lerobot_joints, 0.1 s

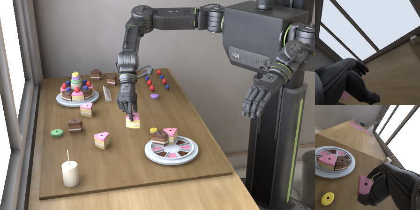R joints 93 48 -108 94 93 -34 12, 577 -152 98, -7 16 -98, 82 57 3, 26, tips 12 13 104, 13 66 105, 5 38 53, -9 35 47, -18 35 43. L joints 94 80 -84 122 51 -59 56, 544 330 271, 37 2 -93, -93 -5 -37, 60, tips 13 -3 105, 17 -76 105, 4 -75 105, -10 -76 102, -23 -77 91. Torso joints 685. Base. Camera 1438 951 803, -60 -68 -43, -74 67 -1
{"right_j1.pos": 93.2, "right_j2.pos": 48.4, "right_j3.pos": -108.4, "right_j4.pos": 93.5, "right_j5.pos": 93.5, "right_j6.pos": -34.0, "right_j7.pos": 11.9, "right_grip.pos": 32, "right_thumb_x.pos": 12.4, "right_thumb_y.pos": 13.1, "right_thumb_z.pos": 104.3, "right_index_x.pos": 13.2, "right_index_y.pos": 65.8, "right_index_z.pos": 105.2, "right_middle_x.pos": 5.4, "right_middle_y.pos": 37.8, "right_middle_z.pos": 52.5, "right_ring_x.pos": -8.7, "right_ring_y.pos": 34.8, "right_ring_z.pos": 47.4, "right_little_x.pos": -18.1, "right_little_y.pos": 34.6, "right_little_z.pos": 43.1, "left_j1.pos": 94.0, "left_j2.pos": 79.8, "left_j3.pos": -83.6, "left_j4.pos": 121.6, "left_j5.pos": 50.6, "left_j6.pos": -58.6, "left_j7.pos": 55.5, "left_grip.pos": 74, "left_thumb_x.pos": 12.8, "left_thumb_y.pos": -3.0, "left_thumb_z.pos": 104.6, "left_index_x.pos": 17.5, "left_index_y.pos": -75.6, "left_index_z.pos": 105.3, "left_middle_x.pos": 3.7, "left_middle_y.pos": -75.4, "left_middle_z.pos": 105.4, "left_ring_x.pos": -10.3, "left_ring_y.pos": -76.1, "left_ring_z.pos": 102.2, "left_little_x.pos": -22.9, "left_little_y.pos": -77.2, "left_little_z.pos": 90.6, "t1.pos": 685.1, "forward.pos": 0.0, "left.pos": 0.0, "turn_left.pos": 0.0}

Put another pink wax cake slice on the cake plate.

{"right_j1.pos": 94.7, "right_j2.pos": 40.7, "right_j3.pos": -107.3, "right_j4.pos": 92.2, "right_j5.pos": 93.8, "right_j6.pos": -34.7, "right_j7.pos": 14.3, "right_grip.pos": 13, "right_thumb_x.pos": 13.7, "right_thumb_y.pos": 29.0, "right_thumb_z.pos": 101.4, "right_index_x.pos": 14.5, "right_index_y.pos": 50.5, "right_index_z.pos": 102.3, "right_middle_x.pos": 5.4, "right_middle_y.pos": 37.8, "right_middle_z.pos": 52.5, "right_ring_x.pos": -8.9, "right_ring_y.pos": 35.0, "right_ring_z.pos": 47.1, "right_little_x.pos": -17.5, "right_little_y.pos": 33.8, "right_little_z.pos": 43.6, "left_j1.pos": 94.2, "left_j2.pos": 79.8, "left_j3.pos": -83.4, "left_j4.pos": 121.6, "left_j5.pos": 50.8, "left_j6.pos": -58.8, "left_j7.pos": 55.3, "left_grip.pos": 74, "left_thumb_x.pos": 12.8, "left_thumb_y.pos": -3.0, "left_thumb_z.pos": 104.6, "left_index_x.pos": 17.5, "left_index_y.pos": -75.6, "left_index_z.pos": 105.3, "left_middle_x.pos": 3.7, "left_middle_y.pos": -75.4, "left_middle_z.pos": 105.4, "left_ring_x.pos": -10.3, "left_ring_y.pos": -76.1, "left_ring_z.pos": 102.2, "left_little_x.pos": -22.9, "left_little_y.pos": -77.2, "left_little_z.pos": 90.6, "t1.pos": 683.7, "forward.pos": 0.0, "left.pos": 0.0, "turn_left.pos": 0.0}
